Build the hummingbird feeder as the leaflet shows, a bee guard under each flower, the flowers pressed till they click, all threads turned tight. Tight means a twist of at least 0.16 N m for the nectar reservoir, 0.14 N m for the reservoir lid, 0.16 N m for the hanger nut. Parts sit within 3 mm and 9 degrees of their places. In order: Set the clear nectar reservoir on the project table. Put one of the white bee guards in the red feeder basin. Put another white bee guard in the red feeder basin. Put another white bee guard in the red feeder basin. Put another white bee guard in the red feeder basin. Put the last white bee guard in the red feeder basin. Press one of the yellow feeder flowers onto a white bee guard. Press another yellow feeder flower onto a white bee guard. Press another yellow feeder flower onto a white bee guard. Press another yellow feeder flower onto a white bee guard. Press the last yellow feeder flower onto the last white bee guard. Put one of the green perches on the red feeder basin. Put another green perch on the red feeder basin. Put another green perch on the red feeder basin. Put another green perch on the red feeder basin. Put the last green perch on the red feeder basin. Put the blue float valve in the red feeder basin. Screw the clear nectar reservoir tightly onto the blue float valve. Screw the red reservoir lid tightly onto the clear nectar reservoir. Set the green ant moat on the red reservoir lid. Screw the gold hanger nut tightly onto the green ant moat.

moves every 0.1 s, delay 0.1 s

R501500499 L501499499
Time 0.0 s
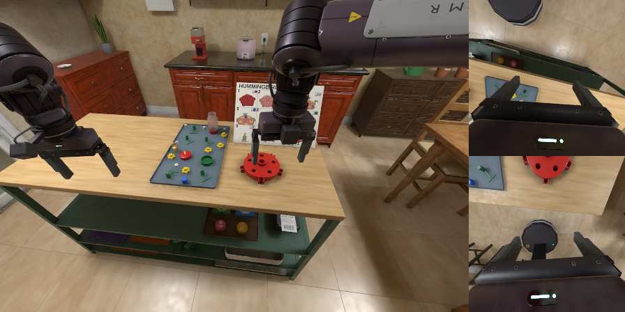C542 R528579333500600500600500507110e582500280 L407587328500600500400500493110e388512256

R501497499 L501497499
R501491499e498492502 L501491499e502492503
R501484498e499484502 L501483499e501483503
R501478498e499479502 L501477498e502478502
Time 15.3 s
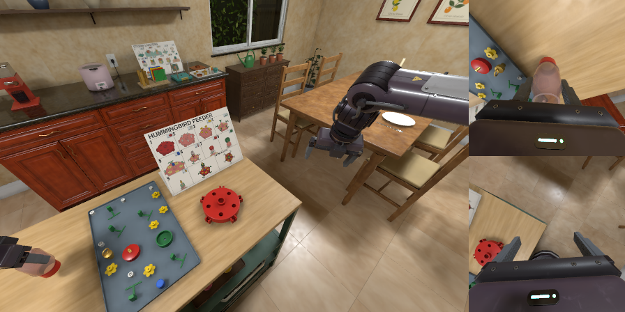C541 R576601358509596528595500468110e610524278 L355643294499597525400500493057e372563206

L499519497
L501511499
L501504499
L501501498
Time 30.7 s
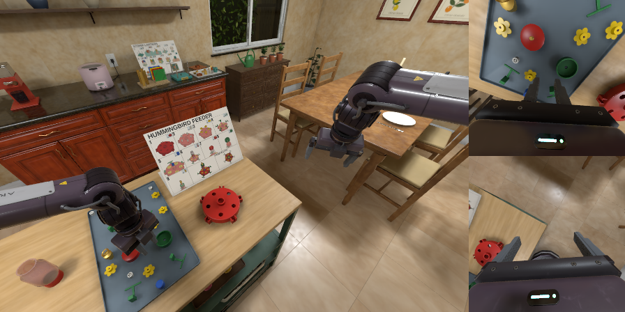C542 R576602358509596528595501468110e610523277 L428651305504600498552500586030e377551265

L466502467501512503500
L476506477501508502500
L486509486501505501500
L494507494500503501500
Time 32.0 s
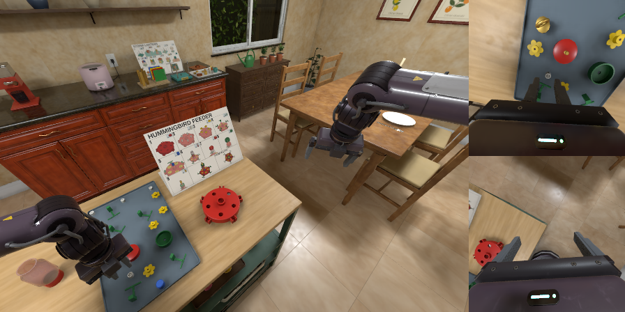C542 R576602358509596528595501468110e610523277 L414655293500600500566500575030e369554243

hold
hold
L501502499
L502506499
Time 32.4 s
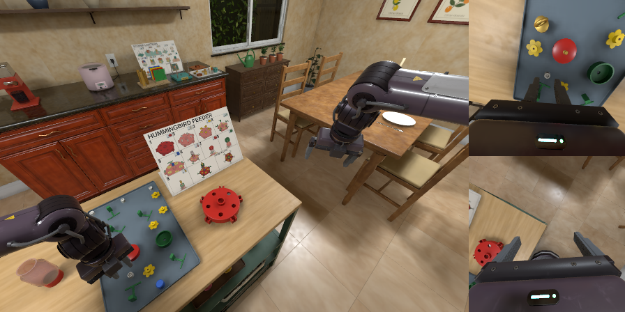C542 R576602358509596528595501468110e610523277 L415655293500600500566500576030e369554244

L502512499
L502517498501499500500
L502519499
L501518499500500500482
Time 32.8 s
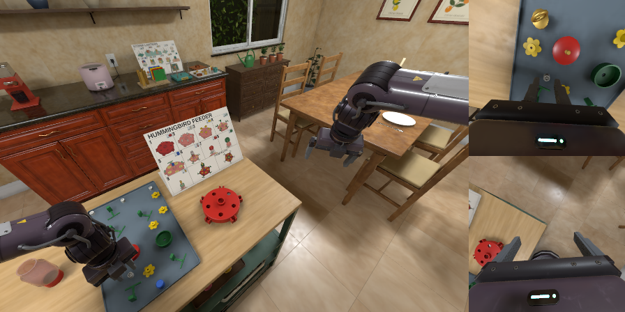C542 R576602358509596528595501468110e610523277 L416661293500600500565500576030e370555246

L500513499
L500508499
hold
hold
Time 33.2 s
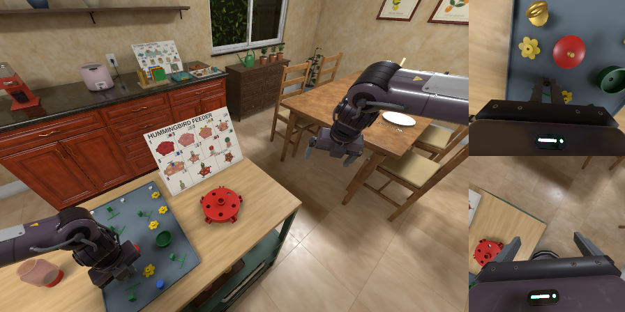C542 R576602358509596528595501468110e610523277 L416666293500600500565500576014e371557249

L500501499
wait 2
L500493499
L501484499
L506471503
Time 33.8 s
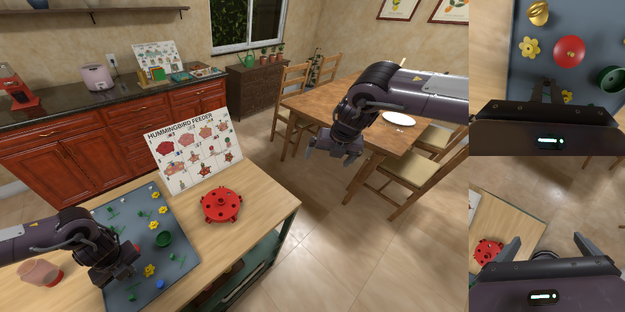C542 R576602358509596528595501468110e609523277 L416665293500600500565500576014e371557249

L513463508
L525470517
L536482526500500500500
L545492533
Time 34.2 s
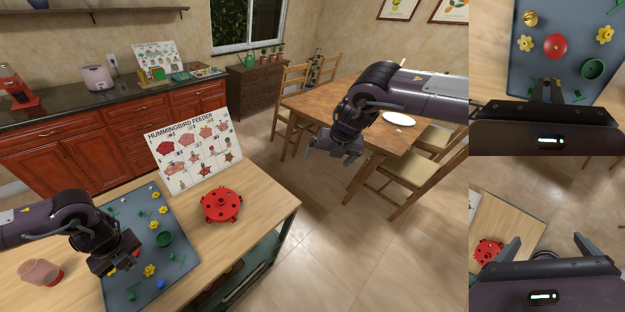C541 R576601358509596528595500468110e610523278 L422652297500600500565500576014e372554252

L551497536
L554499537
L554499537e547499553
L553499537
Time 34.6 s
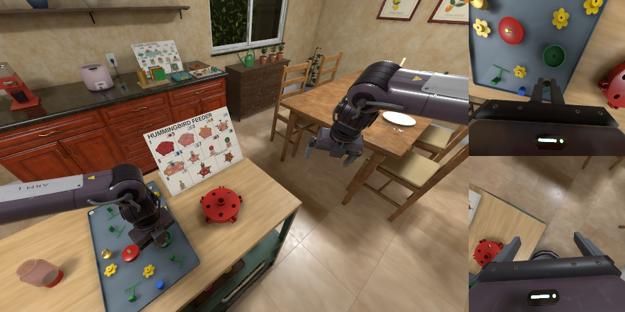C542 R576602358509596528595500468110e609523277 L443650313500600500565500576014e386553277

L553498538
L553499537
L553499538
L553499537e563496525
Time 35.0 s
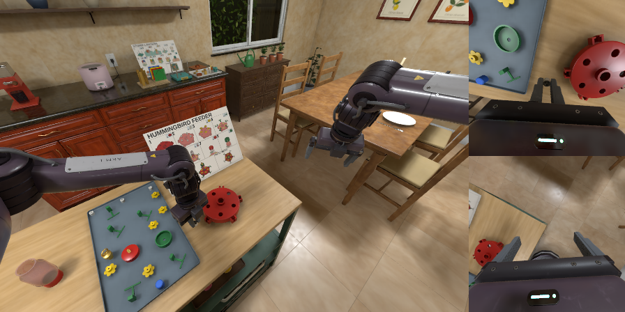C542 R576601358509596528595501468110e609523276 L467650330500600500565500576014e408554295

L551499537e567492519
L546499534
L539501528
L526504520
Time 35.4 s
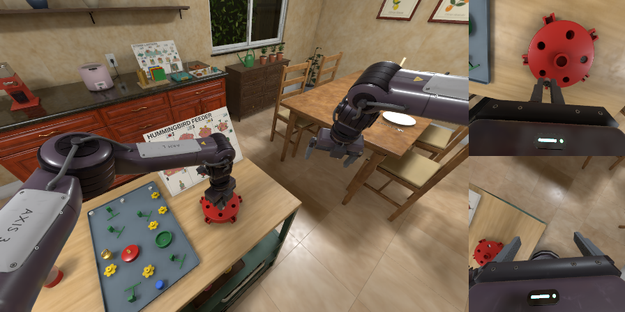C542 R576602357509596528595501468110e609523276 L490650346500600499565501576014e436553303

L515508512
L505507505
L500505500
hold
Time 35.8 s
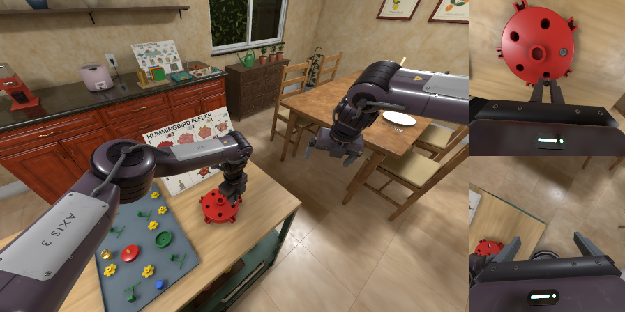C542 R576602357509596528595501468110e609523276 L499653353500600500565500576014e450557302

hold
hold
hold
hold
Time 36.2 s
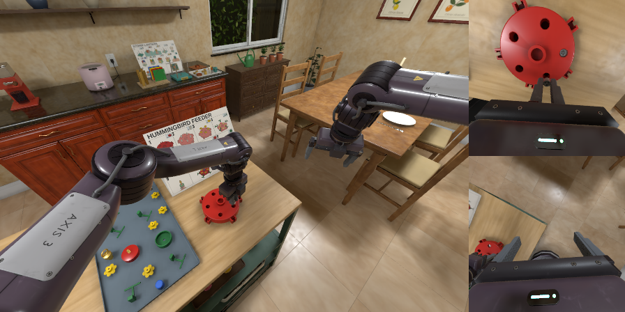C542 R576602357509596528595501468110e609523276 L499654353500600500565500576014e450557302

L497499497
hold
hold
hold
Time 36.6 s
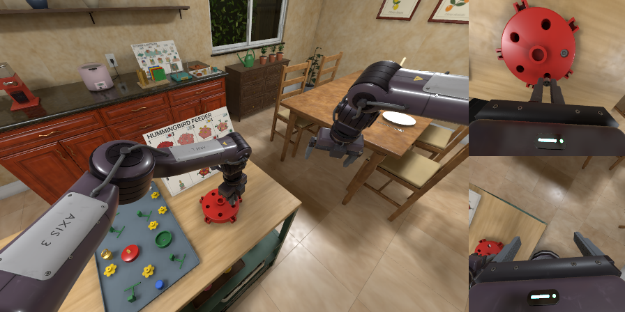C542 R576602357509596528595501468110e609523276 L498654353500600500565500576014e450557302

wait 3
L498501499
L498504499
L499508498
L499511499
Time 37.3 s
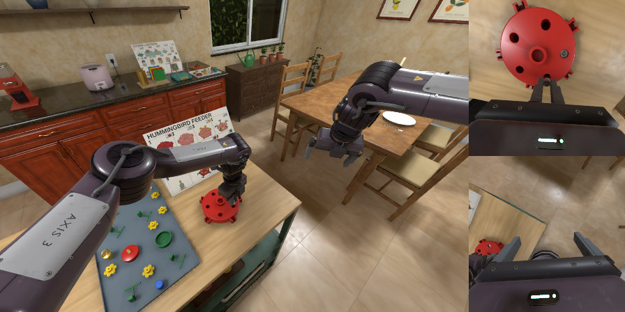C542 R576602357509596528595501468110e609523276 L498655353500600500565500576014e450558302

L499512499
L499510498
L499507498
L499504498500500500509
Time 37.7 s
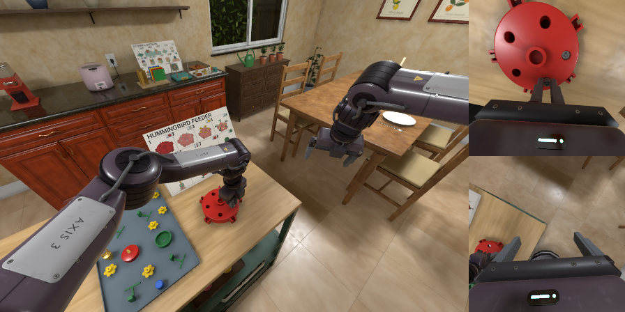C542 R576602357509596528595501468110e609523276 L498660353500600500565500576014e451561302

hold
hold
hold
hold
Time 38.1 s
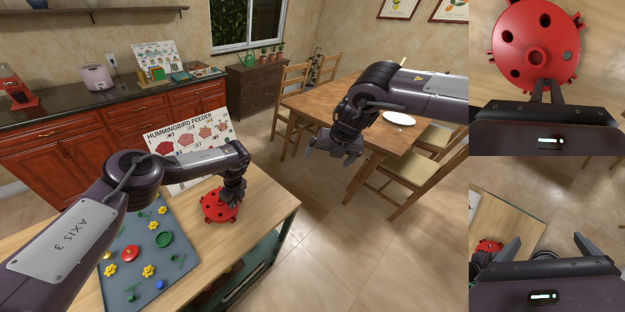C542 R576602357509596528595501468110e609523276 L498661353500600500565500576014e452562302

hold
hold
hold
L498491498
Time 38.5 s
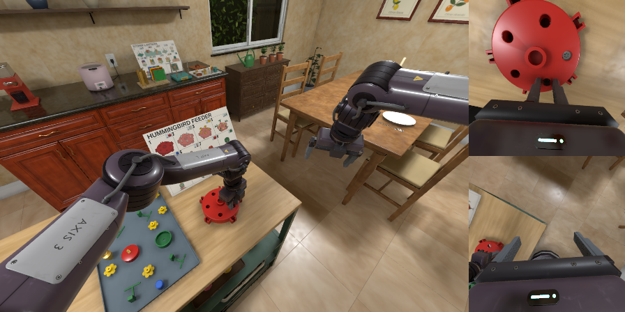C542 R576602357509596528595501468110e609523276 L498661353500600500565500576023e452562302

L497483498
L491477499
L482475499501501500507
L466483501501502501500
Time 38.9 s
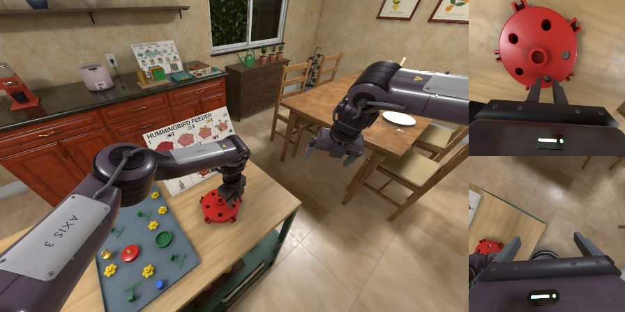C542 R576602357509596528595501468110e609523276 L497655353500600500565500576023e448558302

L452493502502502502500
L440499503502502503500
L433499504502503503500e459490494
L430499504503503503500e461490491
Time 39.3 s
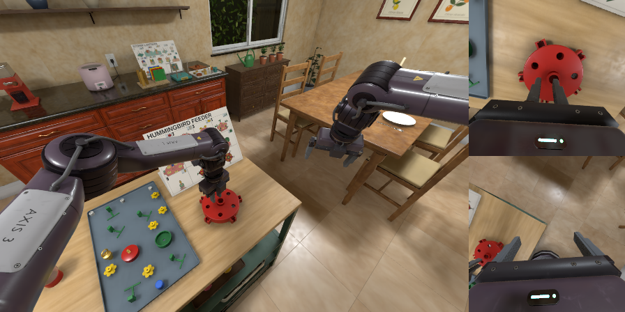C542 R576602357509596528595501468110e609523276 L477651355497600503567500574023e432553302

L430499504503503503500
L431500504503503503500
L430500505503503503500
L430499505503503503500
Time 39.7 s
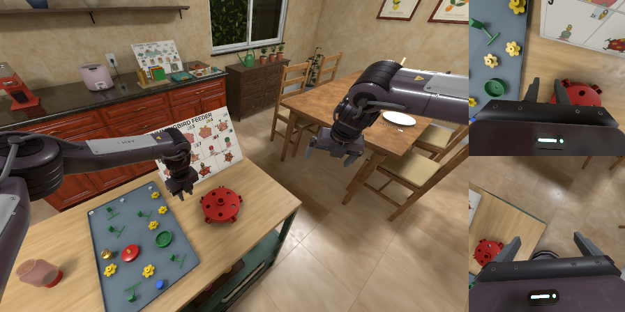C542 R576601357509596528595501468110e609523276 L446651357493599508571500571030e413549297

L430499505503503503500e474497485
L431499504503503503500e478497486
L431499504503503503500e478505485
L432499505503503502500
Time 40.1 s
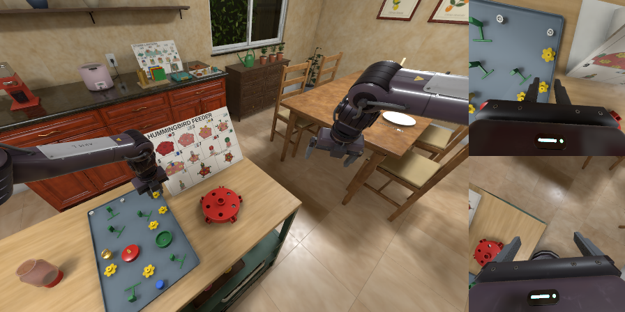C542 R576602358509596528595501468110e610523276 L415651360489599512574500567030e400547289

L432500505503503502500
L439500504503503503500e488512491
L448502503503502503500e493513495
L463505501502501502500
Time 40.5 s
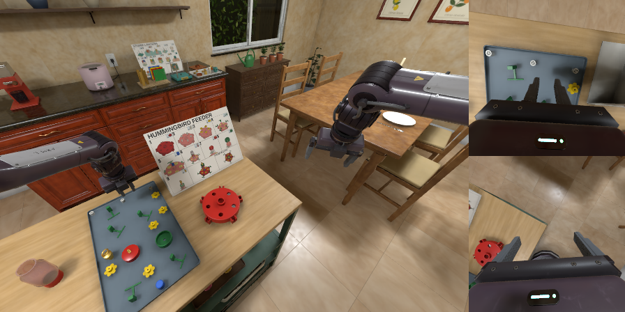C542 R576601358509596528595501468110e610523276 L386651363486598517577500563030e392551283

L479507500501501501500
L492506500
L499505499
hold
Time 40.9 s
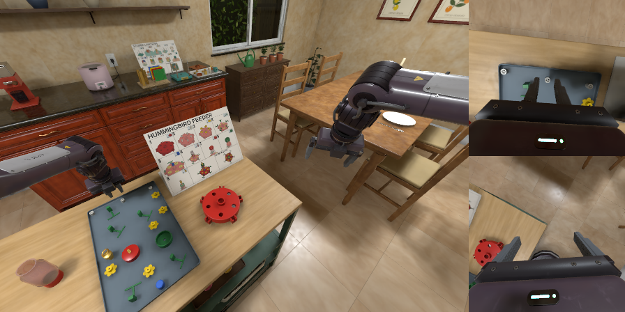C542 R576601358509596528595500468110e610523276 L375654364485597519578500562030e391554282

hold
hold
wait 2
L501499499
L502499499
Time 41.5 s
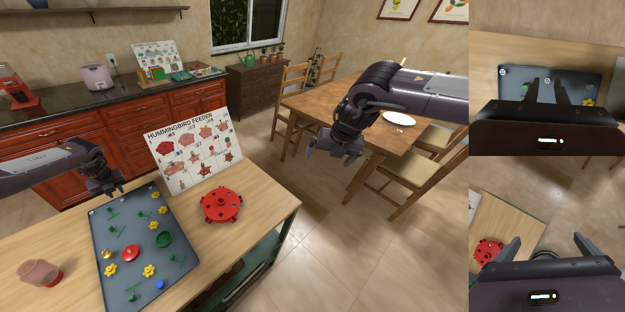C542 R576601358509596528595501468110e610523276 L375655364485597519578500562030e391554282

hold
hold
hold
L501502499
L502505499
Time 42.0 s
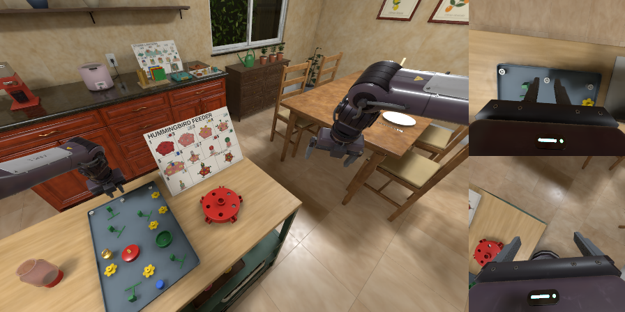C542 R576601358509596528595501468110e610523276 L375655364485597519578500562030e391554282

L502511499
L502516499
L501518499
L501517498501501500482
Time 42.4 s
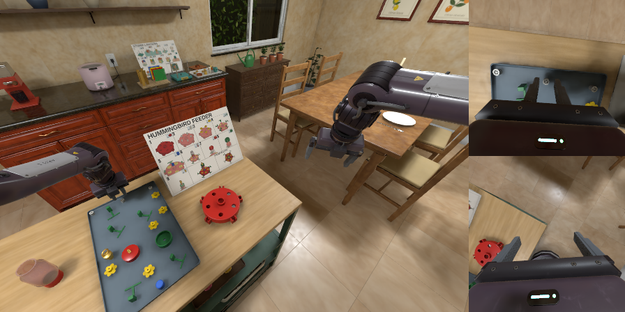C542 R576601358509596528595501468110e610523276 L376661364485597519578500562030e393557284

L500513498
L500507498
L501502499
hold
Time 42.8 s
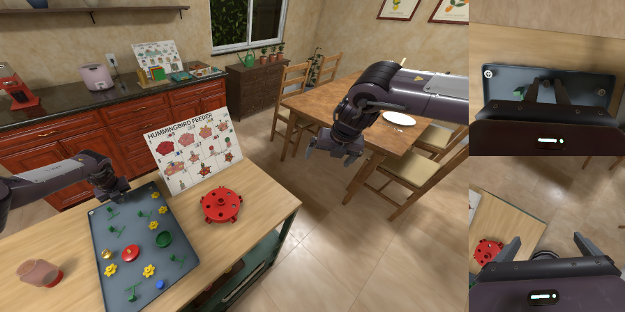C542 R576601357509596528595500468110e610523276 L376666364485597520579499562023e394561284

hold
L500499498
hold
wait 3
L501491499
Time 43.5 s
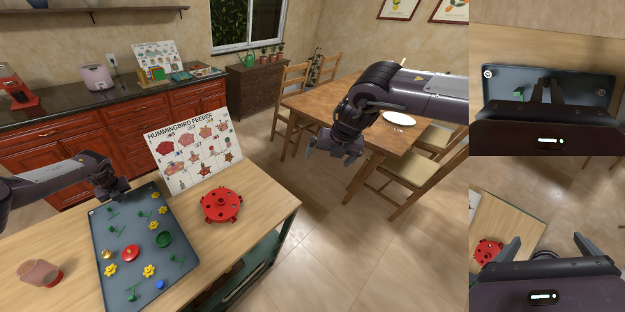C542 R576601358509596528595501468110e610523276 L376666364485597520579499562014e394561284

L502481499500500501500
L507468499
L515459498
L530462500
